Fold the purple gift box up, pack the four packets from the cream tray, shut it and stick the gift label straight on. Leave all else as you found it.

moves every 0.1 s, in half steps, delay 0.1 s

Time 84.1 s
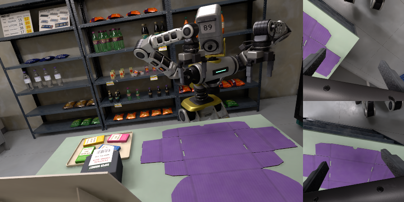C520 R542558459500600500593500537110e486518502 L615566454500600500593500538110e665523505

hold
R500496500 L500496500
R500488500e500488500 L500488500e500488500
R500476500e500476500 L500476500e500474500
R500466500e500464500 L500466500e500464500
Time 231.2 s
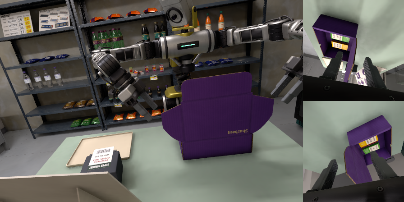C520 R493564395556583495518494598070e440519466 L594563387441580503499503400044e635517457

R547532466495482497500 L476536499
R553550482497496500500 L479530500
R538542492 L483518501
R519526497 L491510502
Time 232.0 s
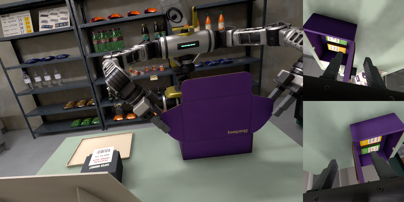C520 R504572387559581503500496600070e454525456 L587572387441581503499503400044e633521456

L500500500
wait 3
R498500501498500501460 L500500503499498498460
R497498503497500500460 L498500504499498498460
R497498503499500498460e494494502 L500498503499500498469
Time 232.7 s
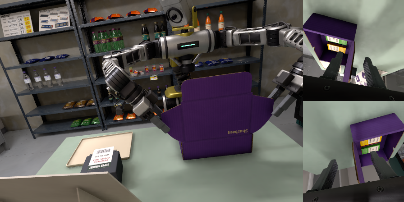C520 R503572387559581502500497600066e454525456 L587572387441581502500503400031e634521456

R500500503500502500466e494490502 L498500501500498500500
R502500506501514502500 L500500506500486500500e526486515
R502500512501526502500 L500500513500474500500
R503500519498538501500 L497500518500462497500
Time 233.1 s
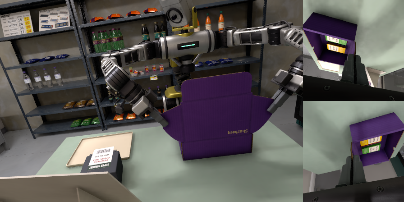C520 R503572388559581499505497600003e451523458 L587572388441581499505502400002e637519458

R504500523500548503500 L495500522500452497500
R509500526501556502500 L491500526502444499500
R512500527503562503500 L486500527503440497500e531448534
R516500525503560503500 L482500526503440497500e508430522
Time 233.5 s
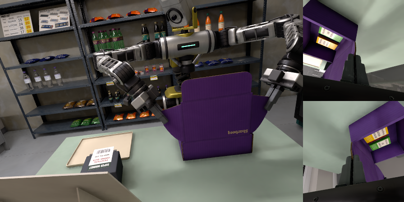C520 R504572393554581479539498592003e439521467 L586572393446581479539502408002e649514467

R517502523501556502500 L481500521502442499500e483418511
R520500520501552502500 L480500520502446499500
R519500516504548502500 L482500516503452497500
R519500513504544502500 L482500513503456497500e440430491
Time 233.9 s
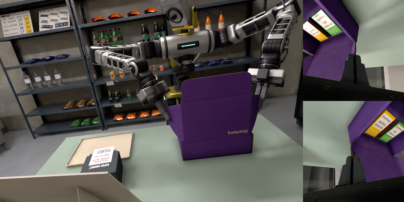C520 R508572398539582458574499567003e436514471 L583572398461582458575501433002e647497470

R520502512501544502500e520498480 L481500511503456497500e446454488
R523500509501548502500e528504471 L478500511503452497500e460484484
R525500508501552502500 L475500508502448499500e472510476
R525502505501552502500 L475500505500446500500e475524471
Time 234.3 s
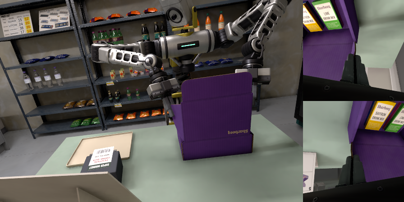C520 R512572400521583448593499537003e440512467 L578572400479583448593501463002e636486468

R525502505501552502500 L474500504499448498500e470530468
R523502502501546502500 L477500501500456500500e468532469
R518502500500536500500 L482500500500464500500e472528474
R512506505493524501500 L488504505492476499500e480520483
